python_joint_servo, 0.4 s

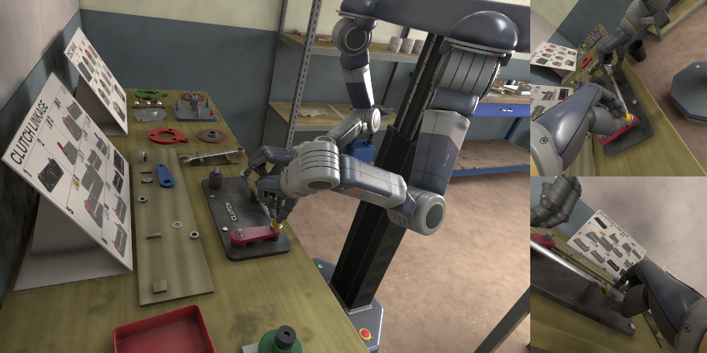R joints 19 -24 -51 96 -103 -33 90, 425 -16 47, 67 -1 -74, 74 -2 67, 14, tips 15 27 124, 15 67 125, 7 43 74, -10 40 66, -21 39 59. L joints 42 30 -39 87 60 -105 -77, 434 181 74, 1 -3 -100, 1 100 -3, 3, tips 15 -38 124, 24 -56 125, 6 -56 125, -10 -40 66, -22 -40 59. Torso joints 659. Base. Camera 741 694 527, -38 -77 -51, -92 36 15
right.servo_j([0.325, -0.426, -0.882, 1.683, -1.800, -0.577, 1.575])
right.gripper.move(0.014)
right.move_thumb(0.015, 0.027, 0.124)
right.move_index(0.015, 0.067, 0.125)
right.move_middle(0.007, 0.043, 0.074)
right.move_ring(-0.010, 0.040, 0.066)
right.move_little(-0.021, 0.039, 0.059)
left.servo_j([0.728, 0.526, -0.680, 1.526, 1.056, -1.841, -1.352])
left.gripper.move(0.003)
left.move_thumb(0.015, -0.038, 0.124)
left.move_index(0.024, -0.056, 0.125)
left.move_middle(0.006, -0.056, 0.125)
left.move_ring(-0.010, -0.040, 0.066)
left.move_little(-0.022, -0.040, 0.059)
torso.move(0.659)
base.move(0.000, 0.000, 0.000)

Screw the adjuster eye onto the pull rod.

right.servo_j([0.633, -0.428, -1.136, 1.830, -1.056, -0.700, 0.765])
right.gripper.move(0.013)
right.move_middle(0.007, 0.044, 0.074)
right.move_little(-0.021, 0.039, 0.060)
left.servo_j([0.727, 0.519, -0.689, 1.503, 1.039, -1.832, -1.364])
left.gripper.move(0.011)
left.move_index(0.023, -0.055, 0.126)
left.move_middle(0.008, -0.070, 0.132)
left.move_little(-0.021, -0.040, 0.059)
